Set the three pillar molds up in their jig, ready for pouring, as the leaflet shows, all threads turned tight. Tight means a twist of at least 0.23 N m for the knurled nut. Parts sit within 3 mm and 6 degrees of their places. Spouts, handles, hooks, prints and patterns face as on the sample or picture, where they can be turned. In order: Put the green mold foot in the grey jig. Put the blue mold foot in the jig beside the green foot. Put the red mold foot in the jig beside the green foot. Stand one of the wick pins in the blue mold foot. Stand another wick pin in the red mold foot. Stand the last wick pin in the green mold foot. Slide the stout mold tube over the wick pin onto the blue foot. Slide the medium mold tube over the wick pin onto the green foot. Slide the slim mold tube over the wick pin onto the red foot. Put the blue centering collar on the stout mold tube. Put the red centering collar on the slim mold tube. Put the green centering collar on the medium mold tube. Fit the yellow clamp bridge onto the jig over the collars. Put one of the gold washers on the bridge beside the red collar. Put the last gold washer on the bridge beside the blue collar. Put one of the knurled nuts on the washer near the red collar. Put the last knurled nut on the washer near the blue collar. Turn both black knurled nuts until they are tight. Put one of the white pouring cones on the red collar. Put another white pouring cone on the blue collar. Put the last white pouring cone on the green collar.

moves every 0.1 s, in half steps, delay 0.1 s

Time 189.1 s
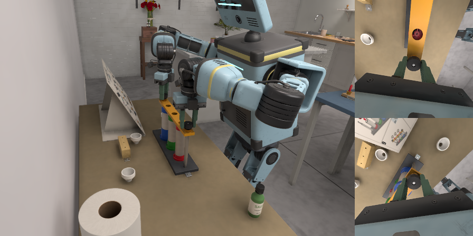C527 R487611516500600501544499590032e485550593 L511610445500600499598501518034e565561390

R501496497500576500500 L499500498500572500500
R501496497500550500500 L499500498500570500500e500498500
L499500498500566500500
L499500498500544500500
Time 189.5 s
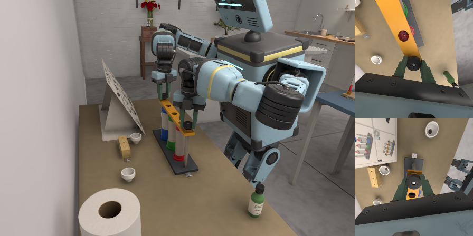C527 R487611516500600501577499563032e485547593 L512610444500600499595500468034e565562390

L497500499500518500500
hold
hold
R501496497498532501500 L498500501501530502500
